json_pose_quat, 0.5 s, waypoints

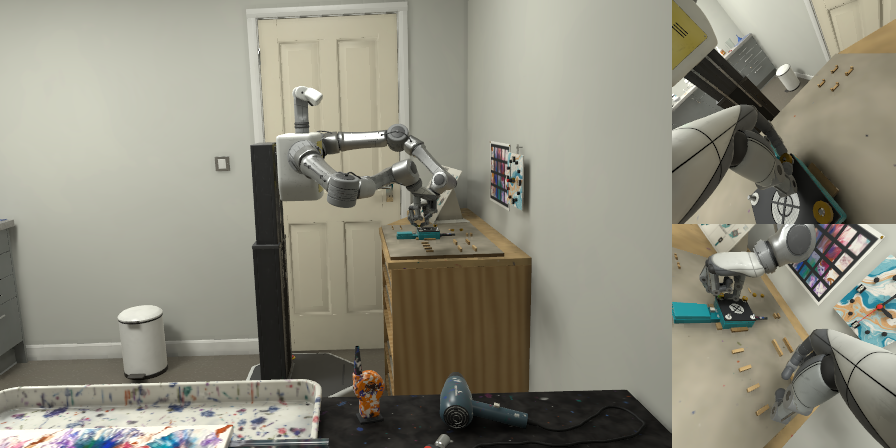R 549 -248 1024, 0 0 -100, 80 59 0, 6, tips 17 35 122, 18 67 124, 7 47 80, -10 44 71. L 556 36 942, 1 -1 -100, 97 -25 1, 3, tips 18 -37 122, 19 -65 124, 7 -49 67, -12 -46 60. Base. Camera 312 -2492 1437, -5 98 -18, 100 4 -4
{"right": {"position": [0.549, -0.248, 1.024], "rotation": [0.001, 0.450, 0.893, -0.001], "gripper": 0.006, "thumb": [0.017, 0.035, 0.122], "index": [0.018, 0.067, 0.124], "middle": [0.007, 0.047, 0.080], "ring": [-0.010, 0.044, 0.071]}, "left": {"position": [0.556, 0.036, 0.942], "rotation": [0.007, 0.791, 0.611, -0.001], "gripper": 0.003, "thumb": [0.018, -0.037, 0.122], "index": [0.019, -0.065, 0.124], "middle": [0.007, -0.049, 0.067], "ring": [-0.012, -0.046, 0.060]}, "base": [0.000, 0.000, 0.000]}

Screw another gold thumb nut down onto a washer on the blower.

{"left": {"position": [0.553, 0.036, 0.943], "rotation": [0.000, 0.994, 0.113, 0.004], "gripper": 0.000, "thumb": [0.018, -0.043, 0.120], "index": [0.020, -0.057, 0.120], "middle": [0.007, -0.049, 0.068], "ring": [-0.011, -0.046, 0.060]}}
